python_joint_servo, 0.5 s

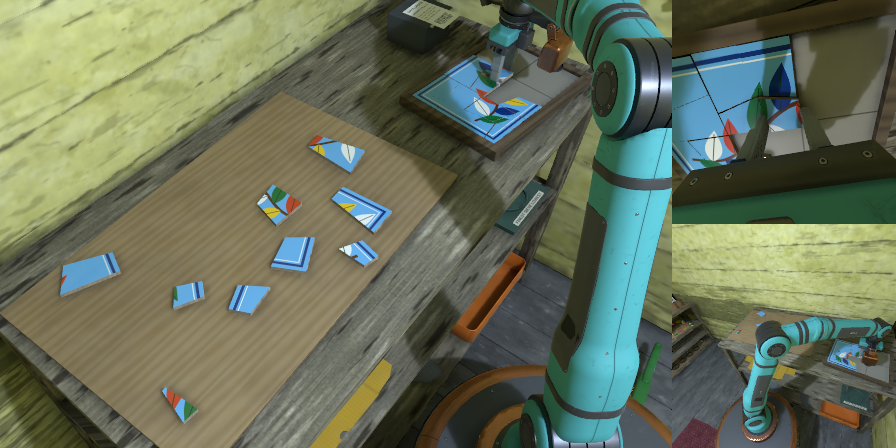R joints 42 17 91 0 72 134, 620 -509 41, 0 0 -100, 7 -100 0, 45. Camera 51 563 856, 47 -46 -76, -70 -72 0
arm.servo_j([0.739, 0.296, 1.589, 0.002, 1.250, 2.335])
arm.gripper.move(0.045)

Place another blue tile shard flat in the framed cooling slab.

arm.servo_j([0.737, 0.298, 1.591, 0.002, 1.247, 2.337])
arm.gripper.move(0.040)
